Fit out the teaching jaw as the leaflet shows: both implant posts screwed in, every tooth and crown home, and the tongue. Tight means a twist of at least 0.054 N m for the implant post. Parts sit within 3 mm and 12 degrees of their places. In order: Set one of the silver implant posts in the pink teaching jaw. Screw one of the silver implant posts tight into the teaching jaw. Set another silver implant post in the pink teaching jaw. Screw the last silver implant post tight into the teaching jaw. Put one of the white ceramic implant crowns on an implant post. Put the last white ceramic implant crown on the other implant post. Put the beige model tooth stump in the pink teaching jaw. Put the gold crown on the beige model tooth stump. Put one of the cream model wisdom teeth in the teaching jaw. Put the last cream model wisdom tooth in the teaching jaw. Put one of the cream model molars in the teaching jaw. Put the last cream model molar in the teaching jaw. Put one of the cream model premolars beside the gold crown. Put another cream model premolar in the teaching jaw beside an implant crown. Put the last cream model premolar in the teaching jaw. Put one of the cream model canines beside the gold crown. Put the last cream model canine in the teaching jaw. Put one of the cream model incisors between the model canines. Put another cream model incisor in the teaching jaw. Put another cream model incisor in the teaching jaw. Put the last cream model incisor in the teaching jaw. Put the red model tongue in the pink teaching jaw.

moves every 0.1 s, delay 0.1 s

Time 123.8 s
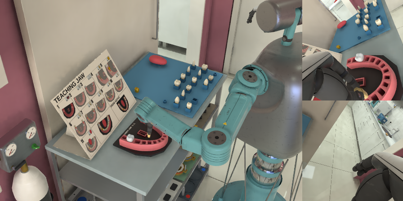C539 R636716672500600500450500586096t515488623i521606624m504606625e712702660 L499754519500600501504501400001t515466625i516444626m506456566e551705448

L500504501500496499500
L501508501500493499500
L501515501500495499500
L501521500
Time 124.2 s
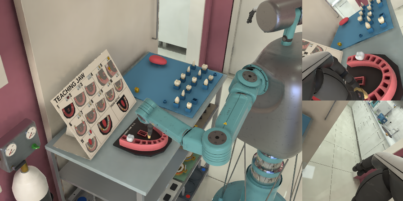C539 R636716672500600500450500586096t515488623i521606624m504606625e712702660 L499756519501600500510500401001t515466625i516444626m506456566e551705448

L500522500
L500520500
L500517500
L500514500
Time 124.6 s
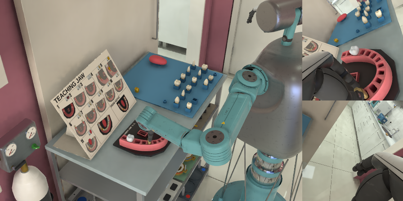C539 R636716672500600500450500586096t515488623i521606624m504606625e712702660 L499765519501600500511500401001t515466625i516444626m506456566e551705448

L500511500
L500507500e500505501
L500504500e501504500
hold
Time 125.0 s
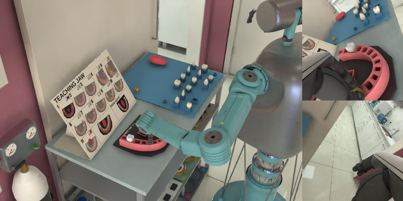C539 R636716672500600500450500586096t515488623i521606624m504606625e712702660 L499768519501600501511500401001t516467625i516445626m506456566e550706448

hold
L499503500500500500500t501494498i501506498
Lt500498500i500502500
Lt500501500i500499500
Li500498500
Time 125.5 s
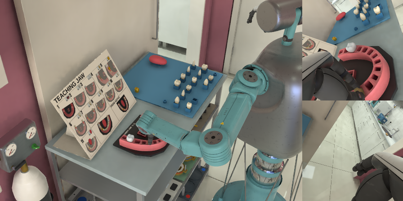C539 R636716672500600500450500586096t515488623i521606624m504606625e712702660 L499768519501600501511501401002t516468625i517446626m506456566e550706448

L500502499t500502500i500498500
L500499499t499502500i499495500
L500489499t499505500i498487500m500500501
L500478501t500511499i498479498m500500505
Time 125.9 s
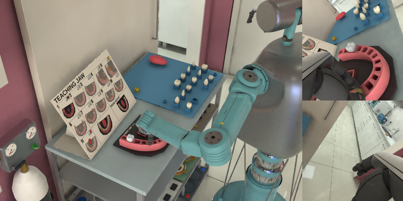C539 R636716672500600500450500586096t515488623i521606624m504606625e713702660 L499768519501600501511501401004t516470625i517445626m506456565e550706448

L500471510500498500500t500513499i499481497m500500506
L499471521500496500500t500508500i500490499m500500505
L498480532499493500500t500501500m500501503
L498491540499491500500i500501501m500500503
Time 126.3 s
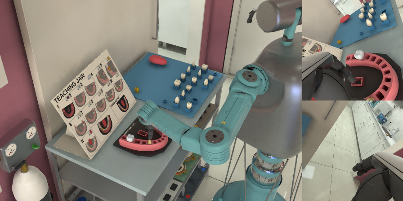C539 R636716672500600500450500586096t515488623i521606624m504606625e712702660 L499758523501600501513501401026t515482624i515425625m506456571e549704449

L497497547500490500500
L497499551500490500500i500501500
L496500553500489500500
L495500554501489501500
